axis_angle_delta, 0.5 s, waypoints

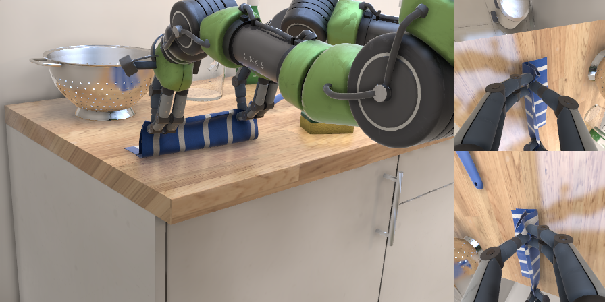R 664 -8 62, 37 -4 -93, -93 7 -37, 0, tips 0 -7 145, 12 4 147, -12 4 146. L 680 170 61, 38 -3 -93, 89 -26 37, 0, tips 0 8 145, 12 -3 147, -12 -4 147. Camera -99 698 332, 71 -62 -32, -65 -76 4

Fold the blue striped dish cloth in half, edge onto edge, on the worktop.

right position: -4.7 0.4 -3.1; rotation: -0.09 -1.00 0.03 11.9; thumb: 0.0 2.9 -1.8; index: 0.0 -2.3 -1.3; middle: 0.0 -2.2 -1.3
left position: -4.6 0.4 -3.0; rotation: -0.09 -1.00 0.03 12.0; thumb: 0.0 -2.9 -1.8; index: 0.0 2.3 -1.3; middle: 0.0 2.4 -1.4
